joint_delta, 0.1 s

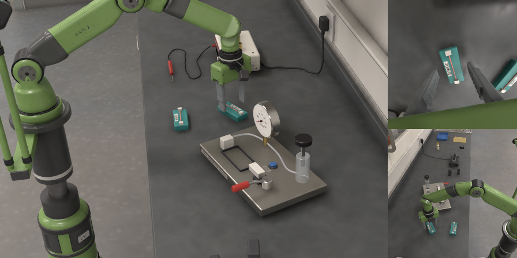R joints 0 56 65 -19 70 39, 535 1 35, 0 0 -100, -85 -52 0, 64. Camera 328 -1527 941, 5 84 -54, 99 -10 -7

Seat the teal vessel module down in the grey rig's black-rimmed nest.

R500518506509471509500
